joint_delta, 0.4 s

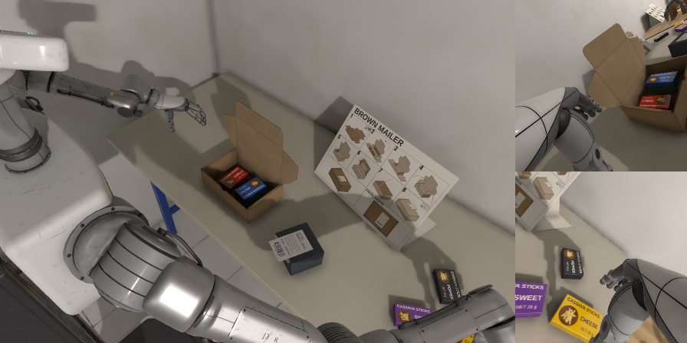R joints 27 51 2 50 63 -57 -31, 631 -714 950, 0 0 -100, 100 3 0, 104, tips 9 -10 133, 25 111 135, 6 113 135, -11 113 131. L joints 21 81 -52 116 53 -14 17, 569 362 1023, 20 -16 -97, -77 59 -26, 104, tips 9 10 133, 25 -112 135, 6 -113 136, -12 -113 132. Torso joints 901. Base. Camera 27 -559 1890, 47 49 -73, 70 -71 -1

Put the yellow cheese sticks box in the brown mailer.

R479478483522459546499490t501508501i500497500m500495500r500495500 Lt500499500i500500501r500500500 B500500500
